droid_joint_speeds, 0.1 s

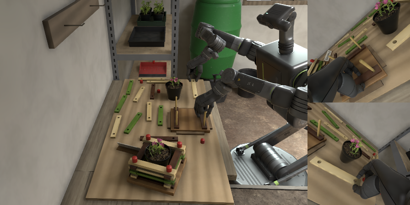R joints 123 45 -88 126 -109 98 -86, 490 -158 87, 0 1 -100, 96 -28 0, 7, tips 15 32 124, 16 64 125, 7 44 64, -10 41 57, -21 40 52. L joints 126 42 -103 115 71 -66 64, 542 106 43, 0 1 -100, -96 27 0, 11, tips 15 -29 124, 15 -66 125, 7 -45 63, -10 -43 56, -22 -42 51. Torso joints 120. Base. Camera 964 978 709, -18 -83 -53, -97 23 -2

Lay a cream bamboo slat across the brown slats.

[-0.13, 0.14, -0.19, 0.35, -0.24, -0.11, 0.22, 1.00, 0.000, 0.000, 0.000, 0.000, 0.000, 0.000, 0.000, 0.010, -0.006, 0.000, 0.000, 0.000, 0.000, 0.000, 0.000, 0.03, 0.00, 0.02, 0.00, 0.03, -0.02, -0.01, 0.80, 0.000, 0.028, 0.000, 0.000, -0.034, 0.000, 0.000, 0.005, 0.025, 0.001, 0.013, 0.016, -0.004, 0.010, 0.010, -0.007, 0.000, 0.000, 0.00]
